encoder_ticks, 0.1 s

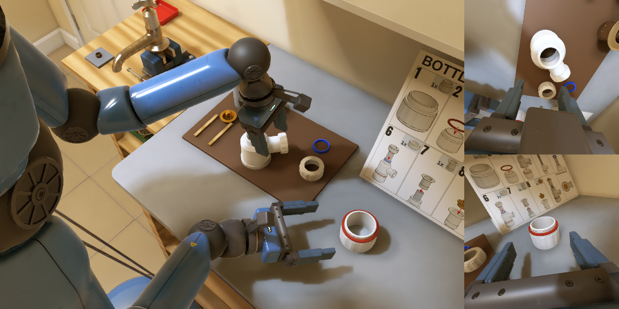R joints -34 -13 78 -89 -56 -69, 468 -178 60, 88 -41 -24, -42 -91 -1, 94. L joints -24 14 91 1 -96 132, 511 22 123, 13 -7 -99, 94 32 10, 62. Torso joints 758. Camera 135 -481 884, 30 54 -79, 81 -58 -9
1664,1903,2938,1031,1413,1261,94,1775,2205,3084,2055,953,3555,62,758

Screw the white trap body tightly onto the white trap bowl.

1672,1913,2923,1030,1410,1259,94,1808,2209,3088,2051,894,3757,62,758
